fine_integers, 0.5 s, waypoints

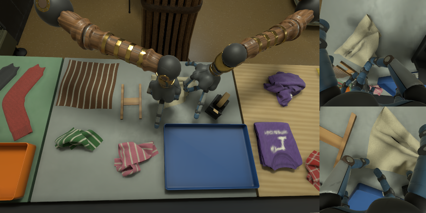R 545 -55 58, -9 3 -100, 22 98 1, 25, tips 0 -27 178, 143 0 159, 0 17 176, -144 0 159. L 499 78 62, 0 -34 -94, -9 94 -34, 0, tips 0 4 175, 139 0 161, 0 -15 178, -144 0 159. Base. Camera 890 -125 800, -37 7 -93, 1 100 7
54545,-5454,5768,-3403,-30335,-282,2451,0,-2697,17842,14345,5,15858,10,1714,17589,-14351,-17,15852,49880,7767,6249,1388,-30788,5435,0,0,430,17504,13925,-7,16092,0,-1484,17770,-14447,-24,15901,0,0,0

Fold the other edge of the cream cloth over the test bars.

55190,-4373,3485,-4293,-30200,101,2982,0,-2610,17823,14328,5,15872,11,2272,17778,-14222,46,15945,49999,7727,4712,496,-30657,6506,50,0,57,17312,13984,-7,16039,-28,-1204,17638,-14664,-27,15687,22,-57,-2
